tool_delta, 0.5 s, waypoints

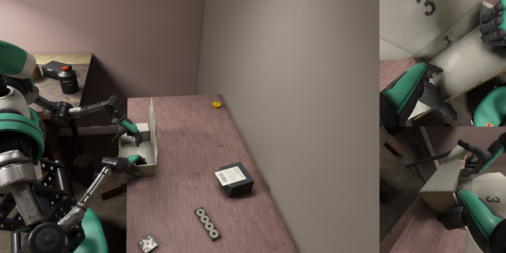R -168 926 794, 55 83 5, -18 6 98, 3, tips 16 37 124, 21 55 123, 5 56 123, -12 56 121, -28 58 109. L -260 907 979, -28 95 -12, -94 -30 -18, 96, tips 15 16 121, 23 -104 125, 6 -107 125, -11 -41 72, -22 -38 68. Base. Camera 1805, 4 63 78, 100 -6 0

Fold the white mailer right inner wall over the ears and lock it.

R507499510501503499497t505537479i499485493m500492497r500497499l501500500 L498502497504500501500t501492503i500498500m500500500r500500495l501499491 B500500500
